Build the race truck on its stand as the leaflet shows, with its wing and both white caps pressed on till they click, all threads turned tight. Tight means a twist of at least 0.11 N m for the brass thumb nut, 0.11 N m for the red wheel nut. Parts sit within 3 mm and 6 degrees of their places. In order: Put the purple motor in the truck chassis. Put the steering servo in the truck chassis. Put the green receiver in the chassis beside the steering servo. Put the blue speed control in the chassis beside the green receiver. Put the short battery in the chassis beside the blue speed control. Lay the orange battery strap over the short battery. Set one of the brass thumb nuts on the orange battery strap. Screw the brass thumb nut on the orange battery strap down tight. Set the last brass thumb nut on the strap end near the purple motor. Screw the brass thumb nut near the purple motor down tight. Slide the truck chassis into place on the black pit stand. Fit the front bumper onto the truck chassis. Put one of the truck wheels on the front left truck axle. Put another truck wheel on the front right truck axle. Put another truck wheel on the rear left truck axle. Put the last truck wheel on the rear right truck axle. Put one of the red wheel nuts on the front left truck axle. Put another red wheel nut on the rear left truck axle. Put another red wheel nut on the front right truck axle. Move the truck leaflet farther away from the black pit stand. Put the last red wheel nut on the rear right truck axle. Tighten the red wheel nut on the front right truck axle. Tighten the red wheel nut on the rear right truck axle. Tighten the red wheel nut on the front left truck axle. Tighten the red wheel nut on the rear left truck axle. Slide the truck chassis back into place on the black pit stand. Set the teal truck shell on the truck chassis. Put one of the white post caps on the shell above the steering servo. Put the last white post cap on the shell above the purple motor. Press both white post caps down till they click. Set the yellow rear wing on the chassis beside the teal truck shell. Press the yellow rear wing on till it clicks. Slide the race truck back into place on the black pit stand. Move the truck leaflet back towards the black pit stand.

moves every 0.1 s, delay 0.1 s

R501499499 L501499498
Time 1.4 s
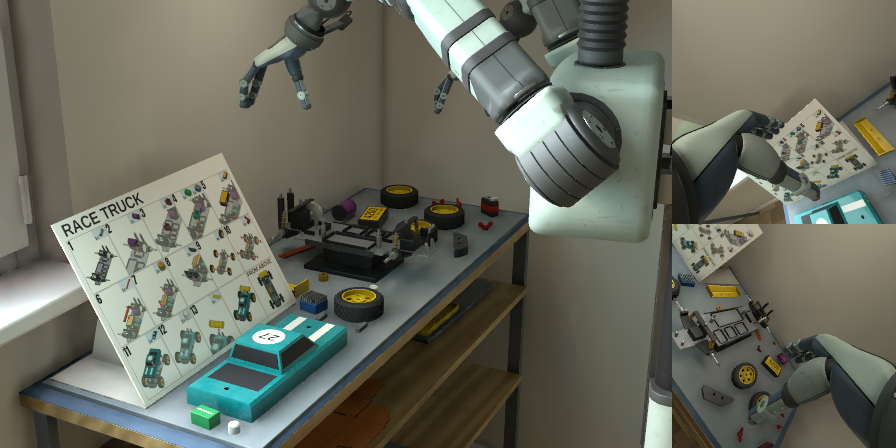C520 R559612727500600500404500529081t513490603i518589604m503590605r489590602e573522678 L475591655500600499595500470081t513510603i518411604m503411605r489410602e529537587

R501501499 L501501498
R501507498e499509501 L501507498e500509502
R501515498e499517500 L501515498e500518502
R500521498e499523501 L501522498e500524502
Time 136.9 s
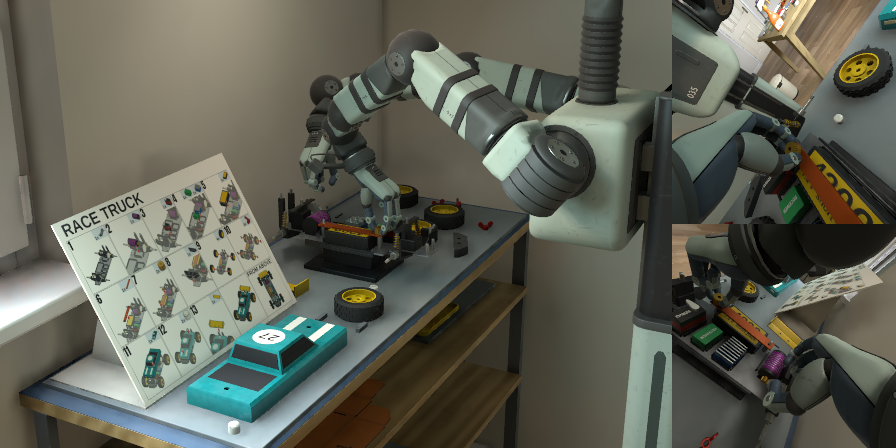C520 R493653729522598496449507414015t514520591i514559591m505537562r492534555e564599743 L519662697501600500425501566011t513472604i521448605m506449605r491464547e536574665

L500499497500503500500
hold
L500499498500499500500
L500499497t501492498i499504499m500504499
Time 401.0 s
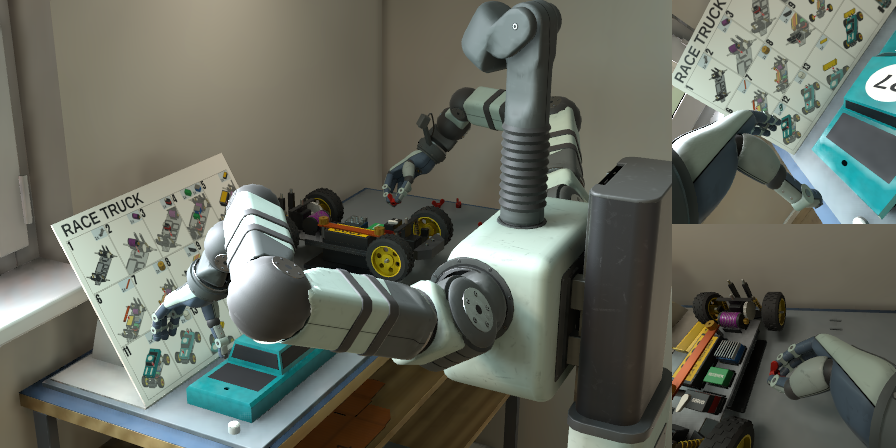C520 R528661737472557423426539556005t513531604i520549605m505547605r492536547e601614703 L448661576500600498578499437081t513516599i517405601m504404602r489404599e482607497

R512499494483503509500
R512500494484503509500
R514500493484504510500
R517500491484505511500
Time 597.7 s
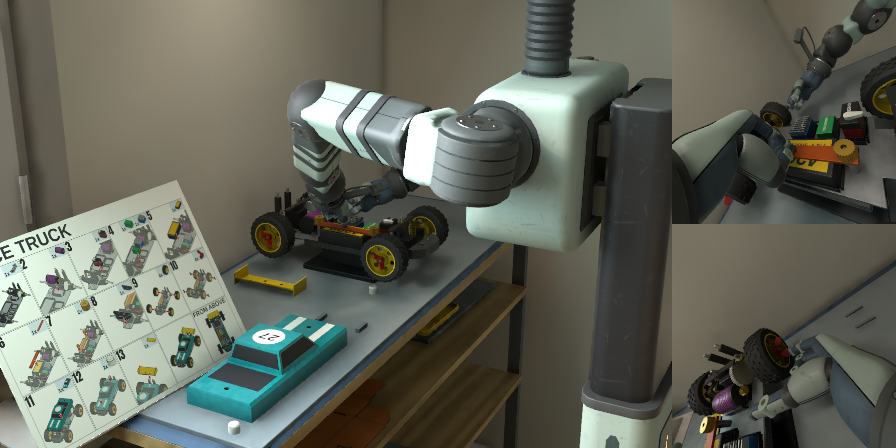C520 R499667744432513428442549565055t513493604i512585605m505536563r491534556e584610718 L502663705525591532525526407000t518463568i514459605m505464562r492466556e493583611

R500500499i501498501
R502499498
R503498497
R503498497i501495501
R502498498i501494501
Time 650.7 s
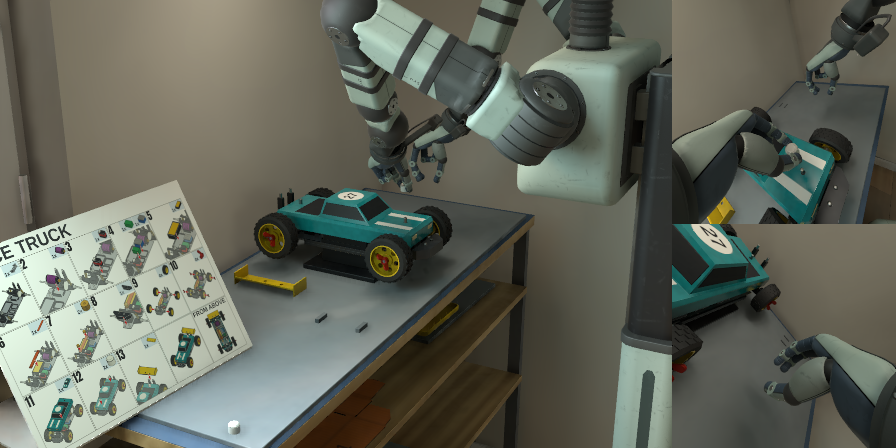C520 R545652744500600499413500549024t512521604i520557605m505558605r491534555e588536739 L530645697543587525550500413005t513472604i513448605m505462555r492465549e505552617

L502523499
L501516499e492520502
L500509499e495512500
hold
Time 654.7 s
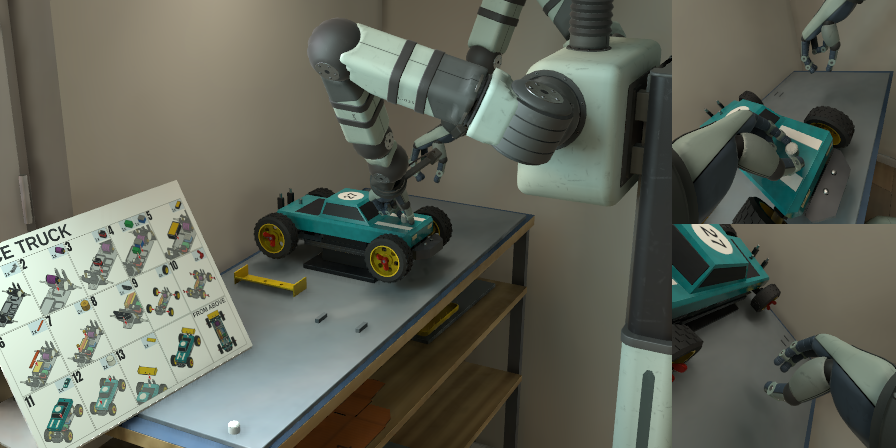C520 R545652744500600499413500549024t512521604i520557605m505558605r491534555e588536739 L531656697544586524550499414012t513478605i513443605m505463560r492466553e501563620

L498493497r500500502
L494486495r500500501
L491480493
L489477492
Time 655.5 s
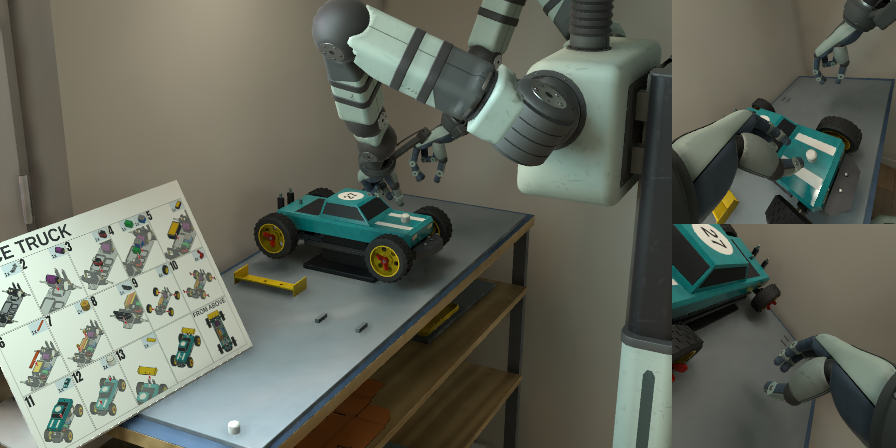C520 R545652744500600499413500549024t512521604i520557605m505558605r491534555e588536739 L525645693544586525550499414013t512478605i512443605m506463562r492466555e503554612

hold
hold
Li500499500
Lt500504501i500495502m499500504
Lt500513502i500485502m499499518
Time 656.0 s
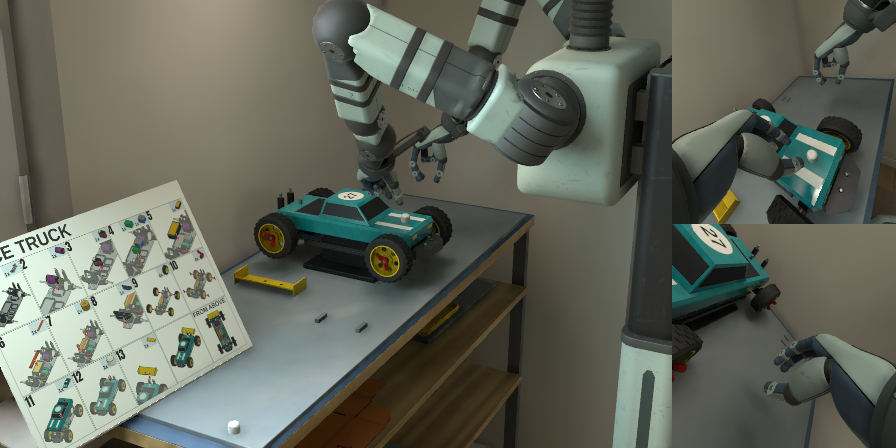C520 R545652744500600499413500549024t512521604i520557605m505558605r491534555e588536739 L525645693544587524550499414013t512478605i512443605m505463562r492466555e503554612

Lt500524500i505476500m499482535
Lt500527498i505476498m500454537
Lt501520497i505483497m501454522
Li504492498m501466506
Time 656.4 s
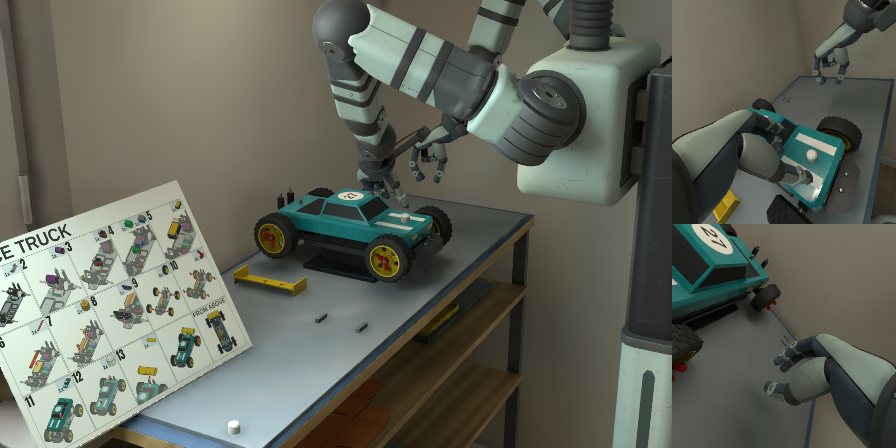C520 R545652744500600499413500549024t512521604i520557605m505558605r491534555e588536739 L525645693544587524550499414067t512504605i517416606m504434604r492466555e503554612

Lm501485500
hold
L500500498t500499501i500503501m500502500
L495501488500501501500t500495501i500507501m500507499
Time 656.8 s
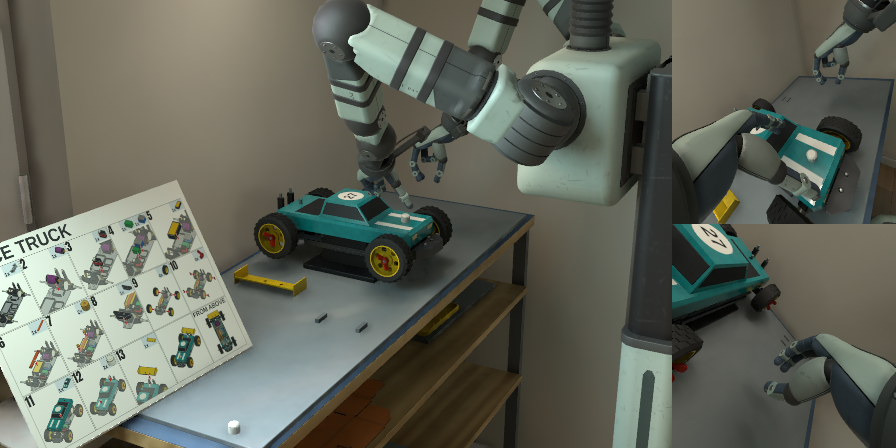C520 R545652744500600499413500549024t512521604i520557605m505558605r491534555e588536739 L525645693544587524550499414081t513511603i520411604m505411606r492466555e503554612

L489502475500501502500t500492502i500510501m500510500
L483503462499502503500t500489501i500510500m500510500
L480504453499502504500t499491500i500510499m500511500
L477504450498502504500t499493499i500510500m500511500
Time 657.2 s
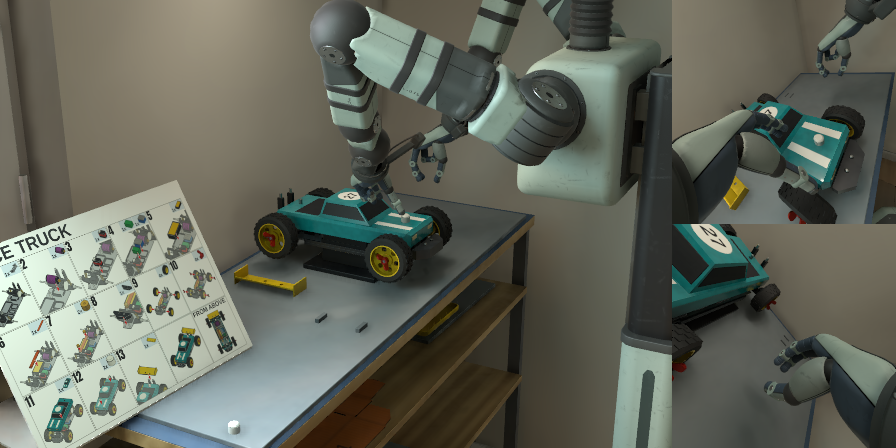C520 R545652744500600499413500549024t512521604i520557605m505558605r491534555e588536739 L520647682541588523548500413064t513500606i520424606m505423605r492466555e503554598

L477504450498503504500t500494499i500510500m500511500
L478504452498503505500t500492500i500510500m500511500
L478504451498503505500t500490500i500505500m500505500e512505454
L478504451498504505500t500493500
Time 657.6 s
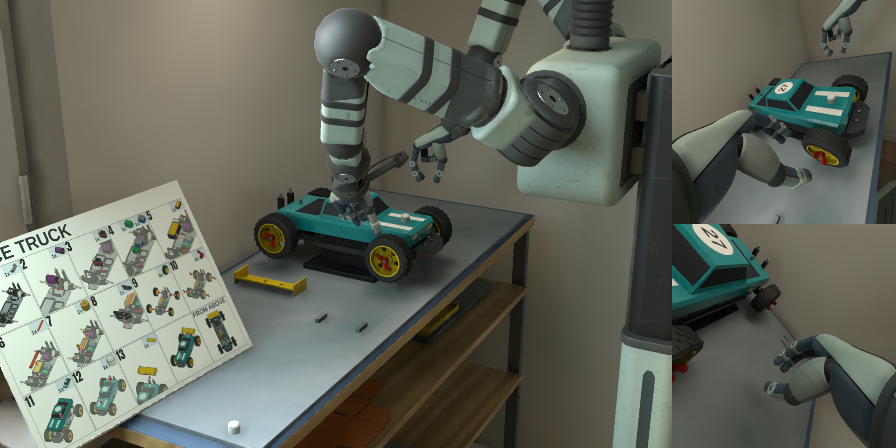C520 R545652744500600499413500549024t512521604i520557605m505558605r491534555e588536739 L510649661536591519545501411042t513491605i520436605m505437605r492466555e507555578

L478504451497504506500t500497500i500503500m500503500
L478503450497504507500t500501500i500502500m500502500
L478502451497504507500t500498500
L478503452497504507500i500501500m500501500
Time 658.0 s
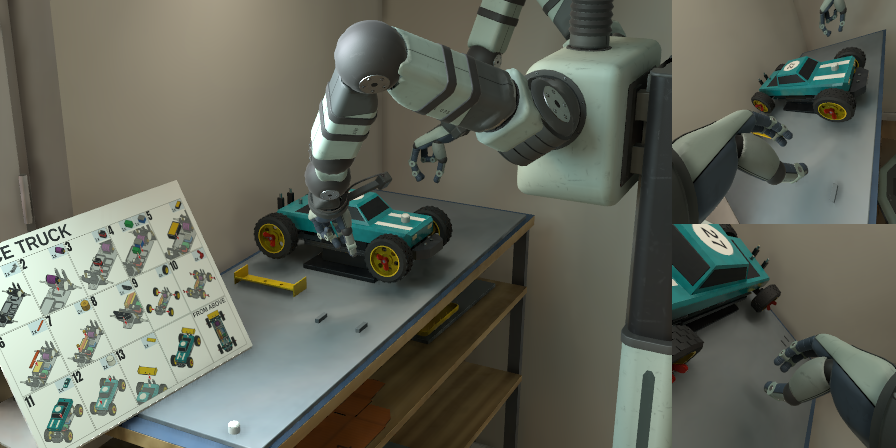C520 R545652744500600500413500549024t512521604i520557605m505558605r491534555e588536739 L500650641529594515540502408036t513487605i520439605m505439605r492466555e515556563

L478504451497505507500t500492499i500504499m500503499r500500499
L478505451497505507500t500498500i501500500m500499500r500500501
L478505451496505508500t500498500i500499500m500499500r500500501e507491499
L478506452496504508500e500486511
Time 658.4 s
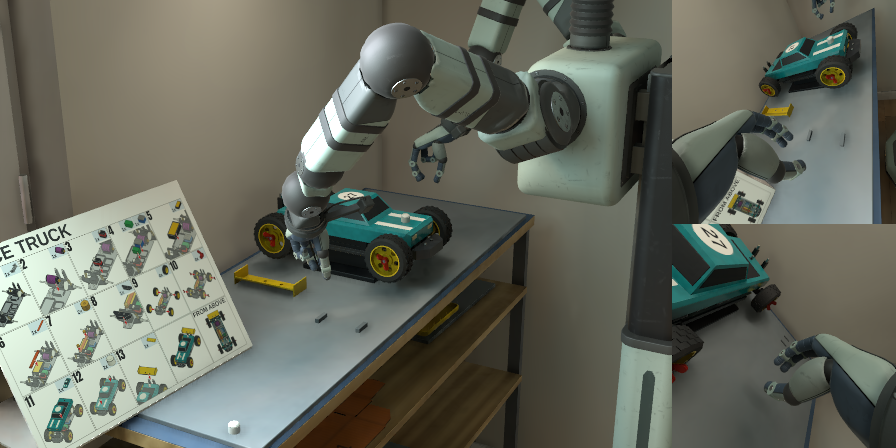C520 R545652744500600500413500549024t512521604i520557605m505558605r491534555e588536739 L491653620521597510534502406030t513482604i520440605m505440605r492466556e521554557

L478506451497505508500e495488515
L479508452497505507500e495499507
L478509452497504507500
L479511453498503506500
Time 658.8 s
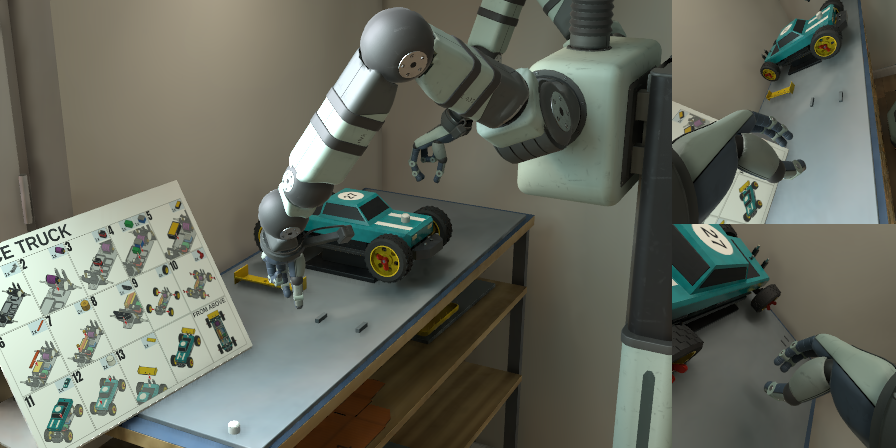C520 R545652744500600499413500549024t512521604i520557605m505558605r491534555e588536739 L481656600511599504527501404030t513482605i520439605m505439605r492466556e519552560

L479513452498503505500
L480515453498502504500
L479516455498502503500
L479517455499502503500
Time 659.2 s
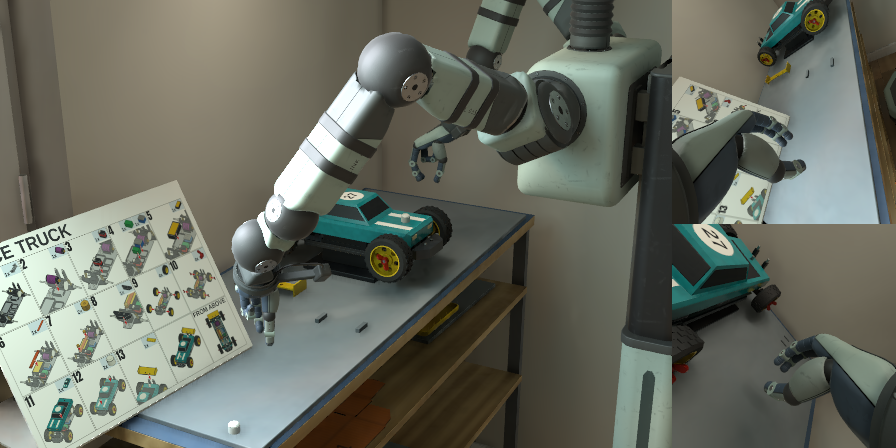C520 R545651744500600500413500549024t512521604i520557605m505558605r491534555e588536739 L471662580504600501523500403030t513482605i520439605m505439605r492466556e518562555

L479517456499502503500
L483515462499501503500
L487511469
L494505483
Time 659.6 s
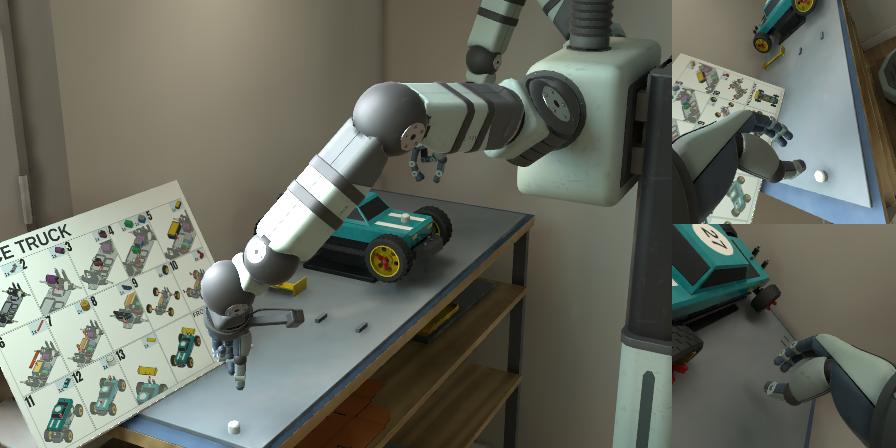C520 R545652744500600500413500549024t512521604i520557605m505558605r491534555e588536739 L463669563501600500521500402030t513482605i520439605m505439605r492466556e517576551

L499500494499500501500
L501498501
L501498502
hold
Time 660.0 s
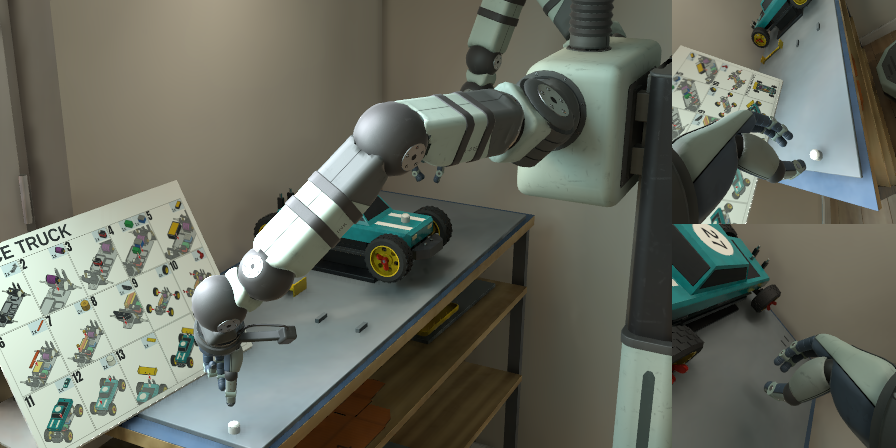C520 R545652744500600500413500549024t512521604i520557605m505558605r491534555e588536739 L462670560500600500521500402030t513482605i520439605m505439605r492466556e517578551

L501501500
L503511501
L505521501500499500500
L504524500
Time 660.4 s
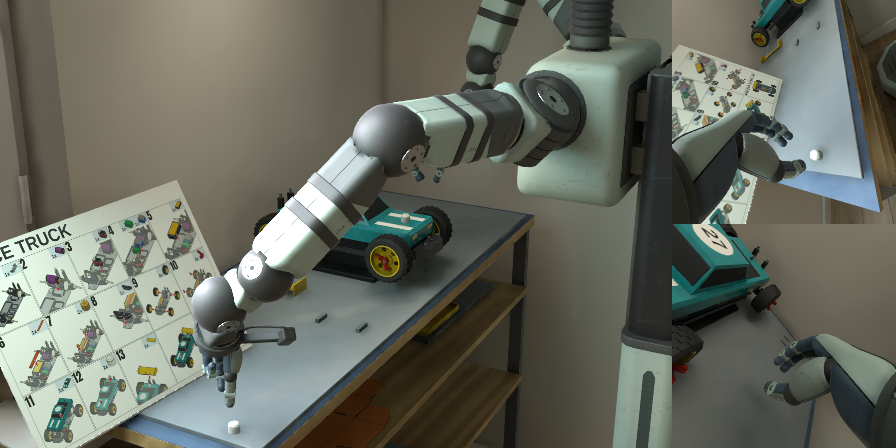C520 R545652744500600500413500549024t512521604i520557605m505558605r491534555e588536739 L462673560500600500521500402030t513482605i520439605m505439605r492466556e517581551

L503521500
L502517500
L502514500
L502508500
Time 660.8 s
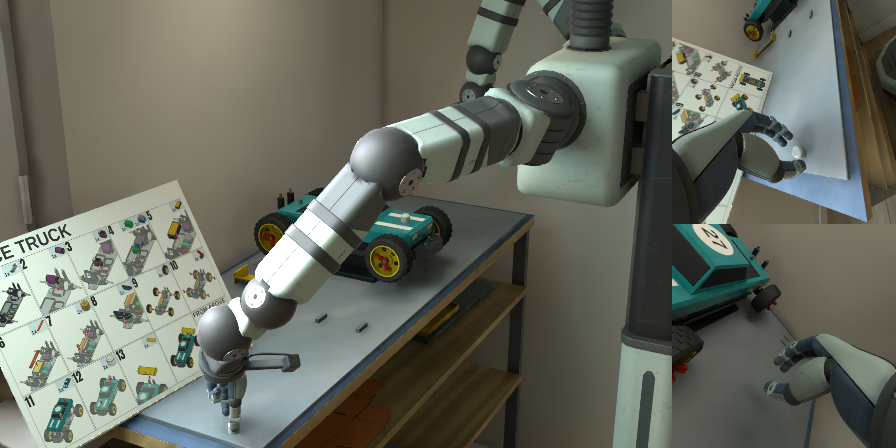C520 R545652744500600500413500549024t512521604i520557605m505558605r491534555e588536739 L462682560500600500522500402030t513482605i520439605m505439605r492466556e516588551

hold
hold
hold
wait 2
L501498502
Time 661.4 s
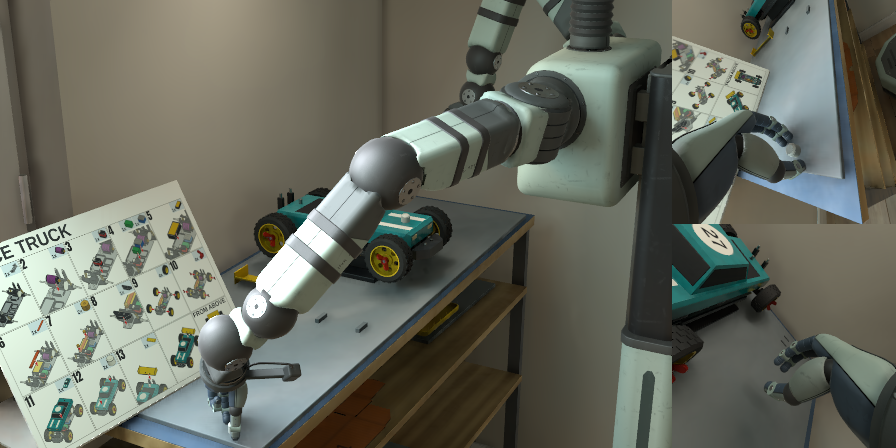C520 R545652744500600500413500549024t512521604i520557605m505558605r491534555e588536739 L462684560500600500522500402030t513482605i520439605m505439605r492466556e516589551

L502497503
hold
L502498501
hold
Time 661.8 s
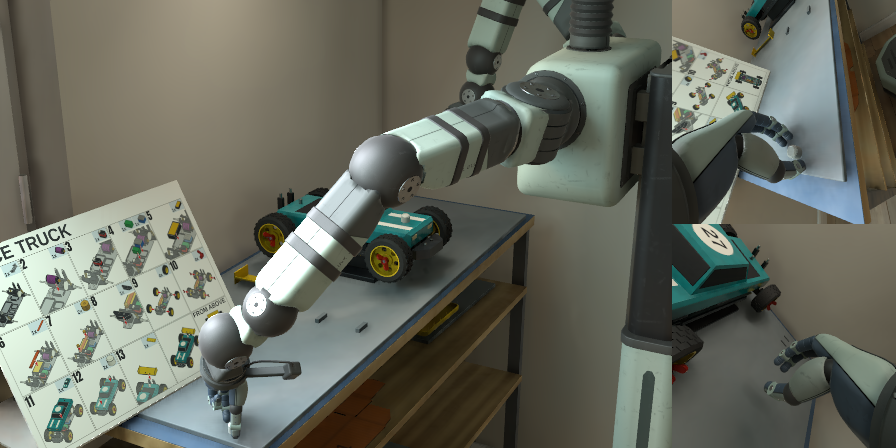C520 R545652744500600500413500549024t512521604i520557605m505558605r491534555e588536739 L462683560500600500522500402030t513482605i520439605m505439605r492466556e516588551

hold
Lt500496500i500503500m500503500
Lt500495500i500504500m500505500
Lt500495500i500504500
Lt500495500i500504500m500505500
Lt500496500i500504500m500505500
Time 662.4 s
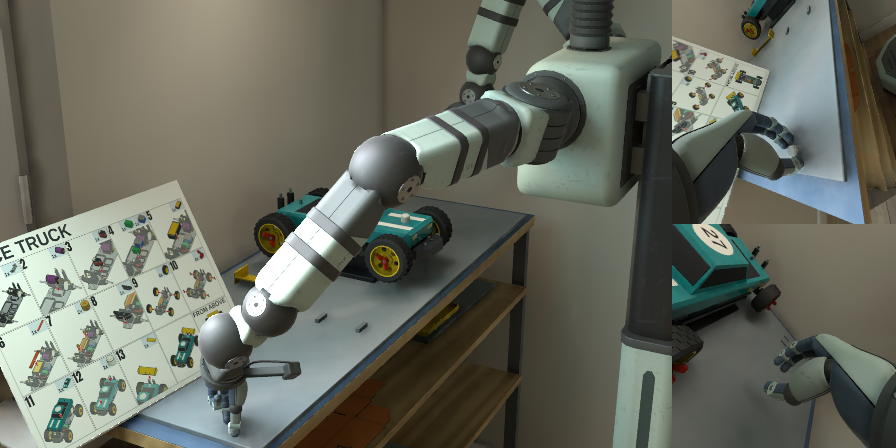C520 R545652744500600500413500549024t512521604i520557605m505558605r491534555e588536739 L462683560500600500522500402020t513476605i520444605m505445605r492466556e516588551

Lt500496500i500505500m500505500
Lt500496500i500505500m500505500
Lt500495500i500505500m500505500
Lt499500500i500505500m500501500
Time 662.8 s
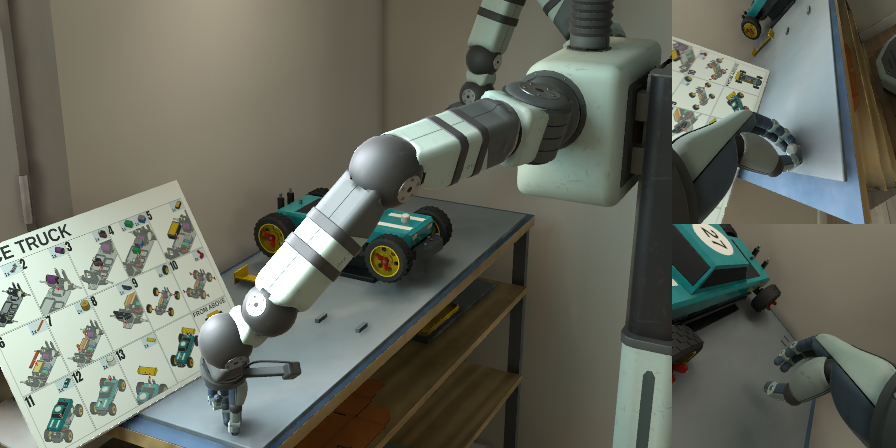C520 R545652744500600500413500549024t512521604i520557605m505558605r491534555e588536739 L462683560500600500522500402011t513473605i520449606m505450606r492466556e516588551

Lt500494498i500502499m500502499r500500499
Lt501488496i499503498m500504497r500500497
Lt502486495i499504498m500505497
L501497500t501490497i499504499r500500497
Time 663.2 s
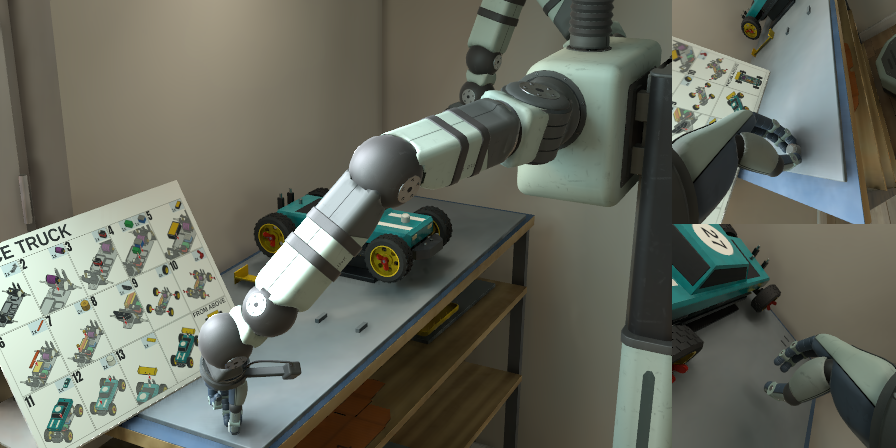C520 R545652744500600500413500549024t512521604i520557605m505558605r491534555e588536739 L462683560500600500522500402009t513472604i520449605m505450605r492466554e516588551

L502494500
L502488501i499505498r500500498
L502480501i499506498r500500498
L501474501r500500498
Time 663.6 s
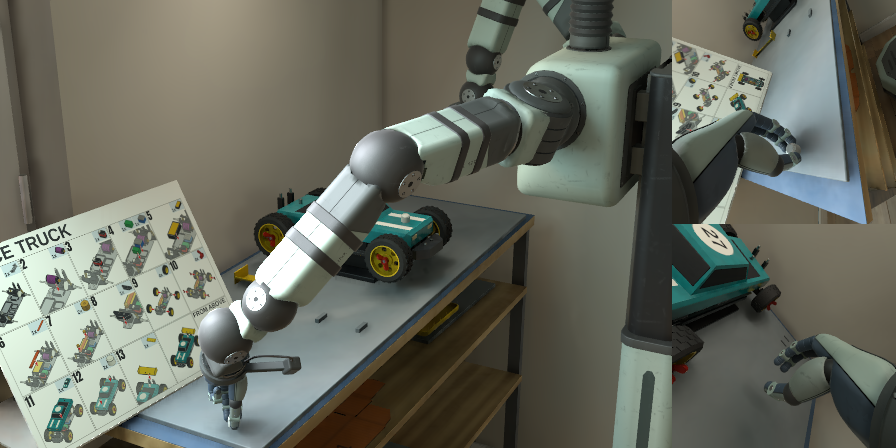C520 R545652744500600500413500549024t512521604i520557605m505558605r491534555e588536739 L462679560500600500522500402009t513471604i520449605m506450605r492466551e516584551

L502472501t501490497r500500498
L502477500r500500498
L502488500r500499498
hold
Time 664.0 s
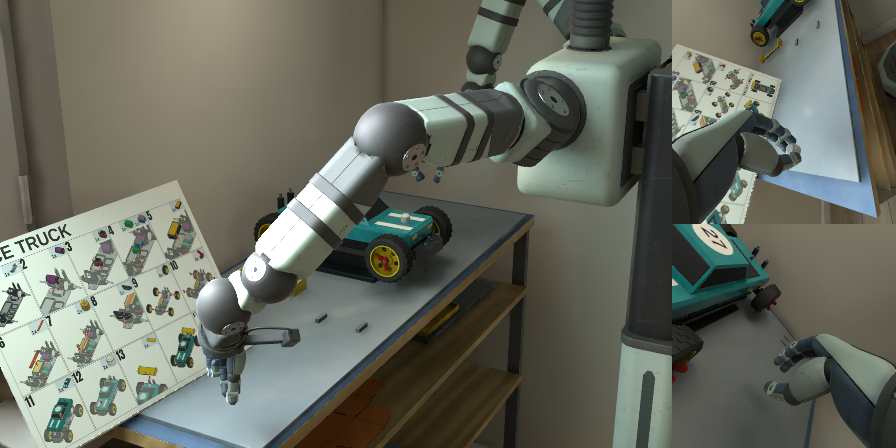C520 R545652744500600500413500549024t512521604i520557605m505558605r491534555e588536739 L462671560500600500522500402009t513471604i520449605m506450605r492466549e517578551

hold
hold
Lt502490497r500499499
hold
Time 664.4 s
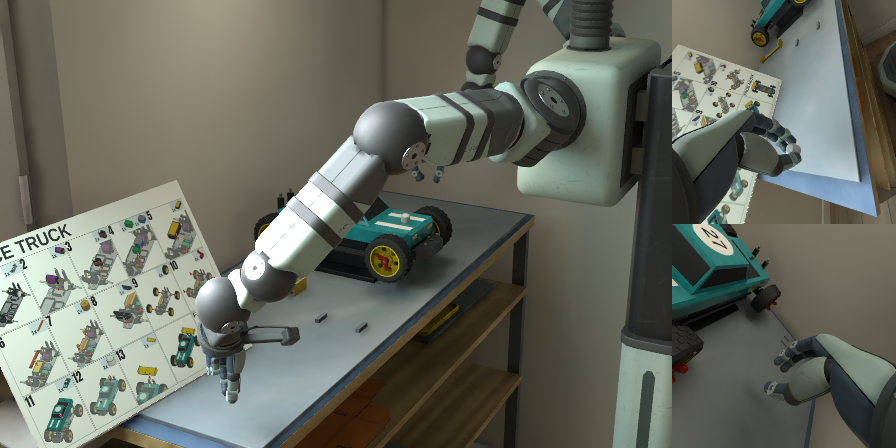C520 R545652744500600500413500549024t512521604i520557605m505558605r491534555e588536739 L462671560500600500522500402009t513471604i520449605m506450605r492465548e517577551

hold
L502499500
hold
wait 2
L503493513e501491500
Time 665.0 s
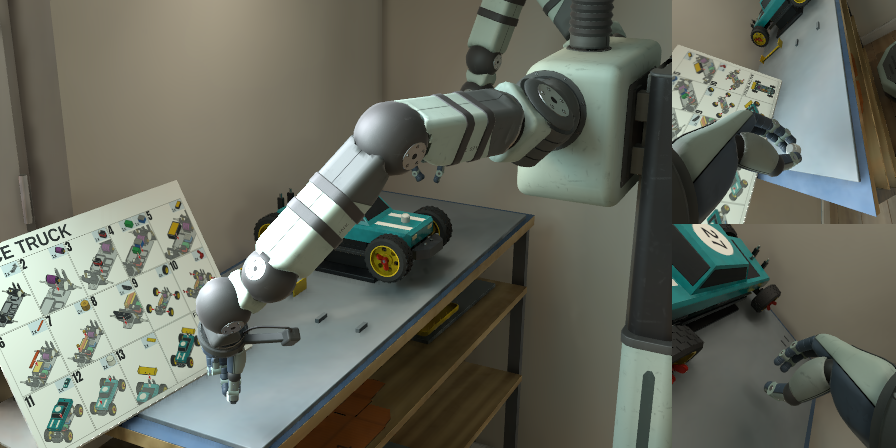C520 R545652744500600500413500549024t512521604i520557605m505558605r491534555e588536739 L462671560500600500522500402009t513471604i520449605m506450605r492464547e517578551

L505488527500499500500
L506482541
L508480547500498500500
L507478552500498500500
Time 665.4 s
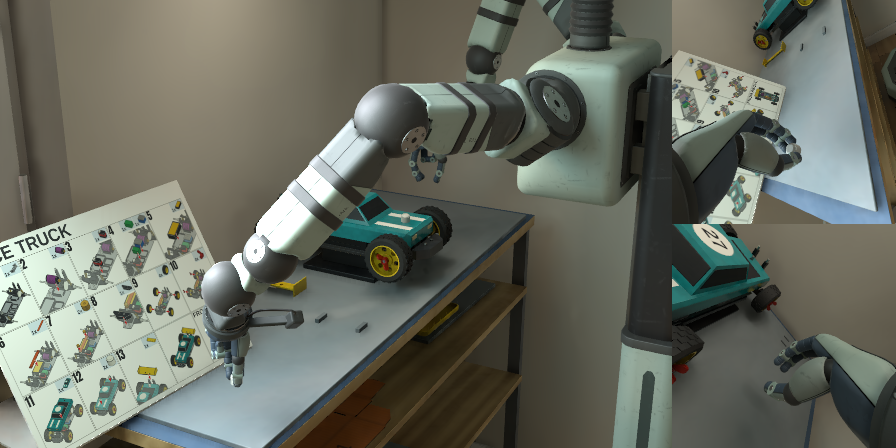C520 R545652744500600500413500549024t512521604i520557605m505558605r491534555e588536739 L464666572500600500523500403009t513471604i520449605m506450605r492464547e517567554

L508479552500498500500
L507481552500498500500
L507482553501498500500
L507483553501497500500
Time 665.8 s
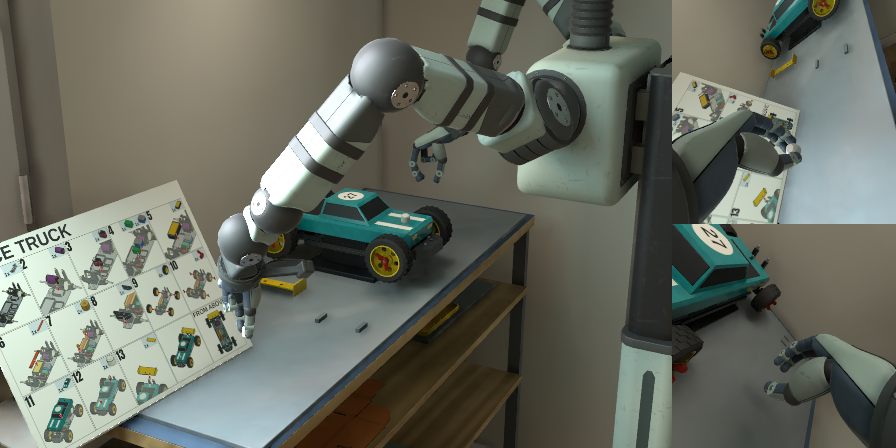C520 R545652744500600500413500549024t512521604i520557605m505558605r491534555e588536739 L466659594500600499526499403009t513471604i520449605m506450605r492464547e516557561

L508485554500497500500e496487517
L508487555500497500500
L508489554500497500500
L507490554500497500500
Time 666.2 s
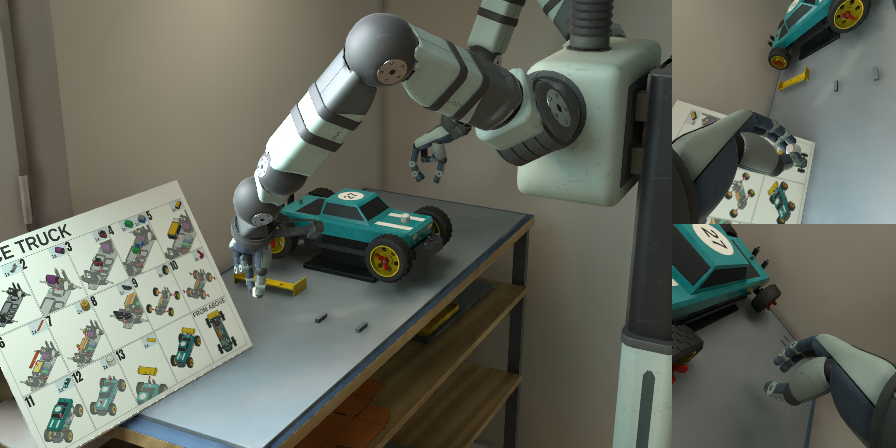C520 R545652744500600500413500549024t512521604i520557605m505558605r491534555e588536739 L469653616500600499530499405009t513471604i520449605m506450605r492464547e514551569

L508491555500496500500
L508492555500496501500
L508493555501496501500
L508493555501496500500
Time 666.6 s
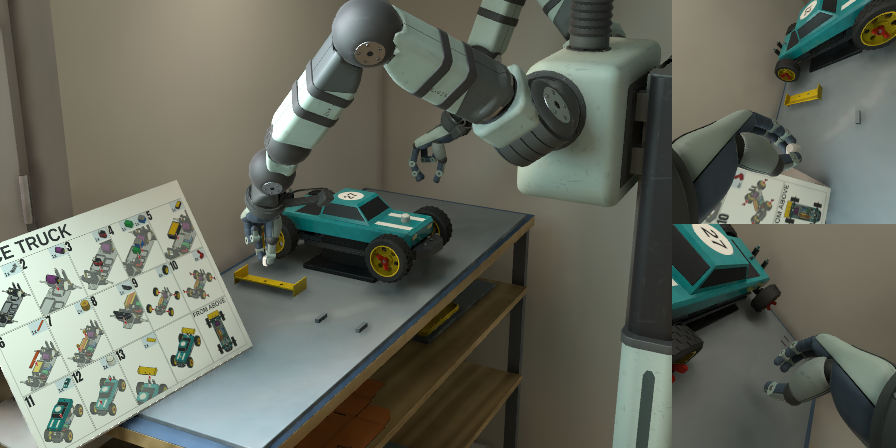C520 R545652744500600500413500549024t512521604i520557605m505558605r491534555e588536739 L471650639500600499535499406009t513471604i520449605m506450605r492464547e509548582

L508494555500496500500
L507494555500496500500
L507495555500496500500
L507495555501496501500
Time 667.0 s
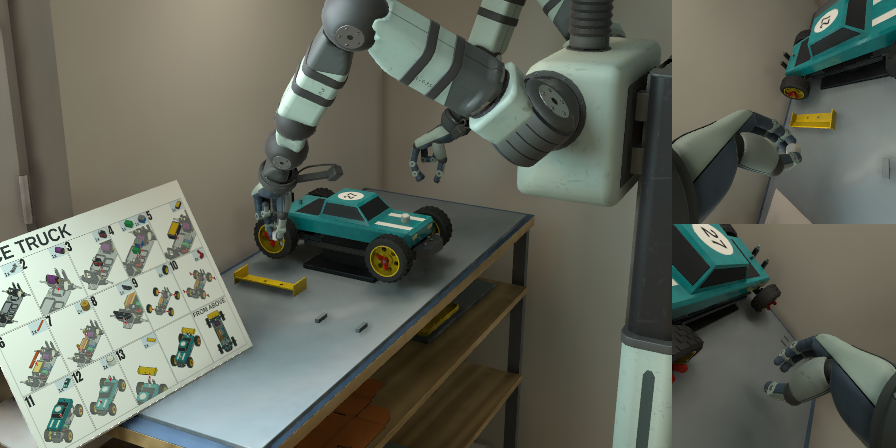C520 R545652744500600500413500549024t512521604i520557605m505558605r491534555e588536739 L474648662500600499540499409009t513471604i520449605m506450605r492464547e507547600

L508495554501496501500e499504542
L507494554500497500500
L507494553500497500500
L507494555
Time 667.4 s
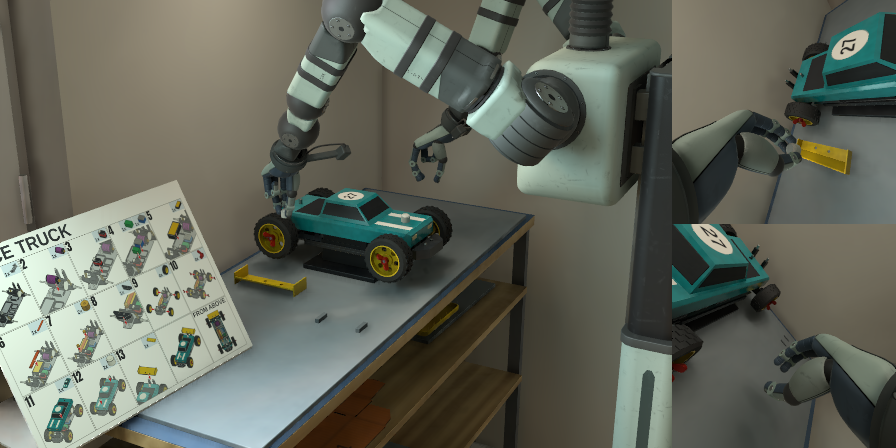C520 R545652744500600500413500549024t512521604i520557605m505558605r491534555e588536739 L476646685500600499545499411009t513471604i520449605m506450605r492464547e508548618

L508494555500498501500
L507493555500498501500
L507493553501498500500
L507495553501498500500
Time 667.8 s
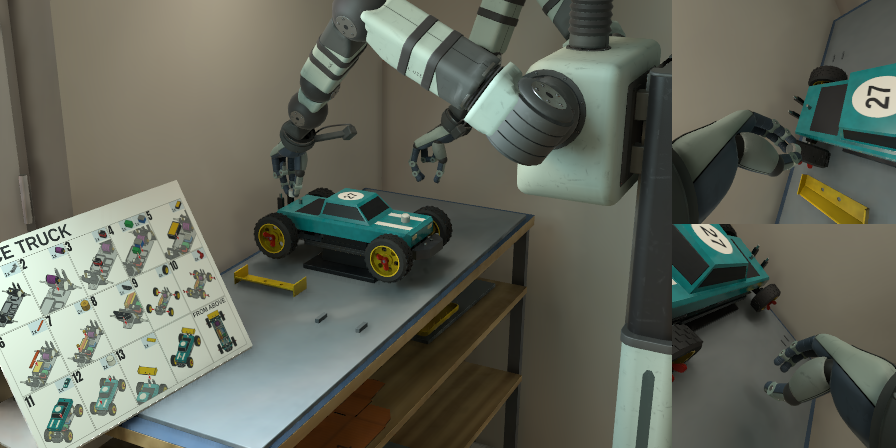C520 R545652744500600499413500549024t512521604i520557605m505558605r491534555e588536739 L479644708500600499548499412009t513471604i520449605m506450605r492464547e512552636

L507499549
L505509534
L503519516
L501521503
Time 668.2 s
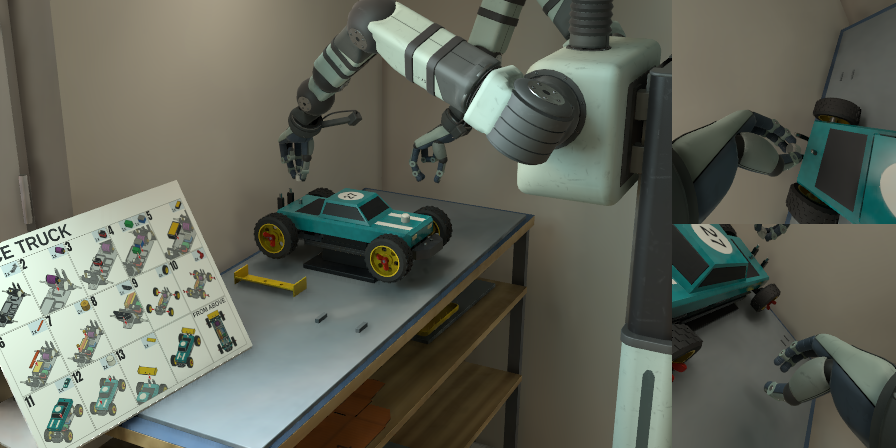C520 R545652744500600499413500549024t512521604i520557605m505558605r491534555e588536739 L481646726500600499549499413009t513471604i520449605m506450605r492464547e516561648

L500517499
L499508498
hold
hold
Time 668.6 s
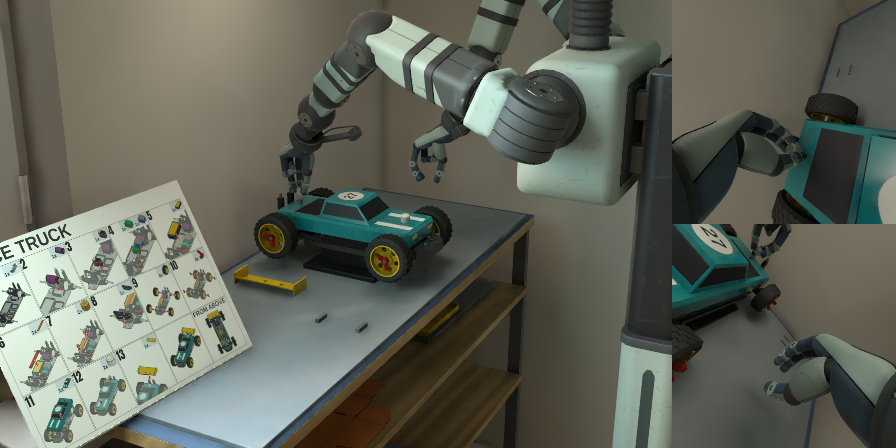C520 R545652744500600499413500549024t512521604i520557605m505558605r491534555e588536739 L481652726500600499549500413009t513471604i520449605m506450605r492464547e516564649

hold
hold
hold
L500499497
L499500496
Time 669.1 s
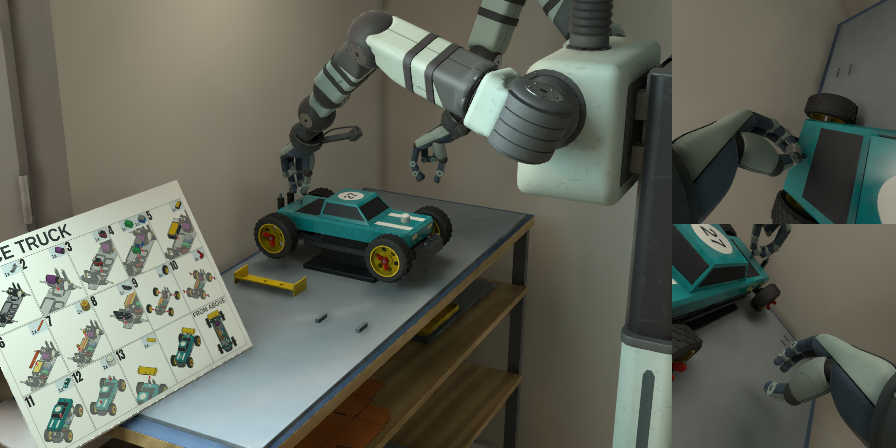C520 R545652744500600499413500549024t512521604i520557605m505558605r491534555e588536739 L481652726500600499549500413009t513471604i520449605m506450605r492464547e516564649

Lt500490497i499507498m500504499
hold
L501499498
hold
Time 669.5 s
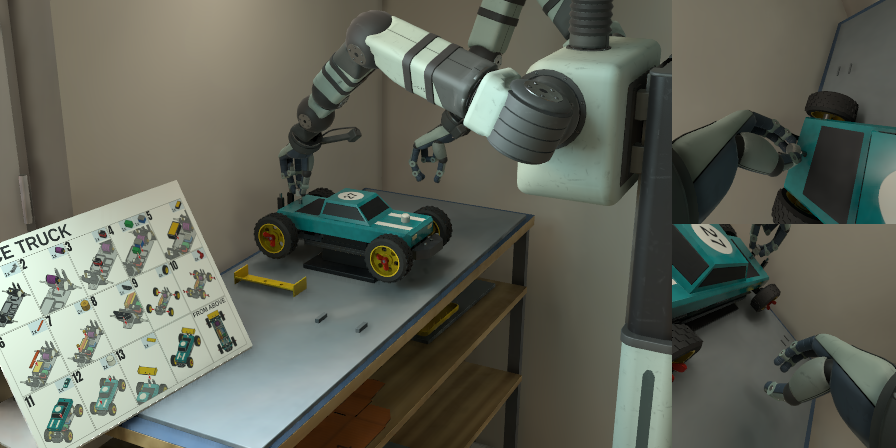C520 R545652744500600499413500549024t512521604i520557605m505558605r491534555e588536739 L480652726500600499549500413009t513471604i521450605m506450605r492464547e515564649

Lt501492498i498505498
L501499499500499500500
L501500498499499500500
L502502498
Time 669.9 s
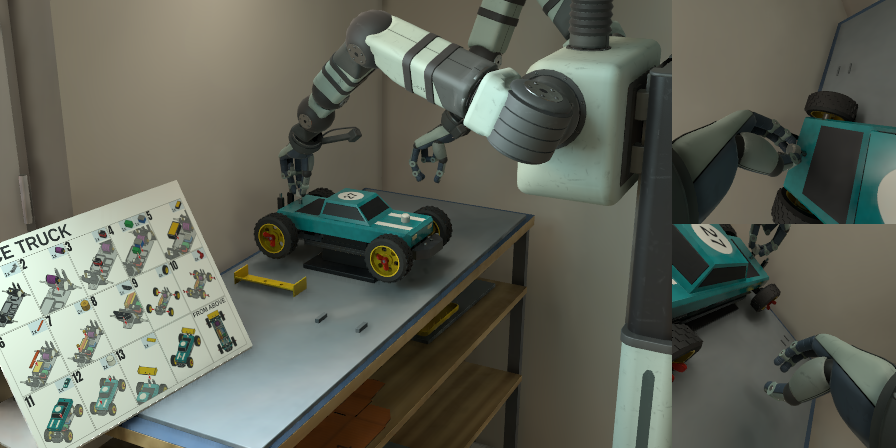C520 R545652744500600499413500549024t512521604i520557605m505558605r491534555e588536739 L481652726500600499550499413009t512472605i520450605m506450605r492464547e516564649

L501504498t502490497m499503499
L501506499
L500505499
L501503499
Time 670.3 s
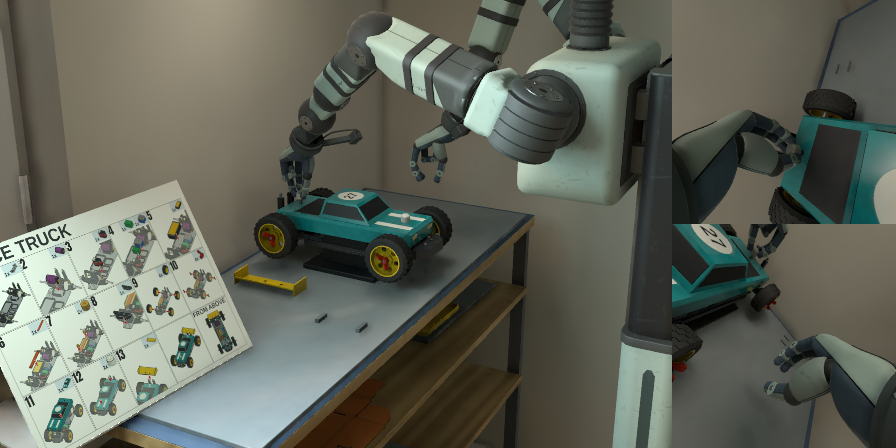C520 R545652744500600499413500549024t512521604i520557605m505558605r491534555e588536739 L481654726500600498550499413009t513472604i520450605m505450605r492464547e516566650

hold
hold
hold
L500501498
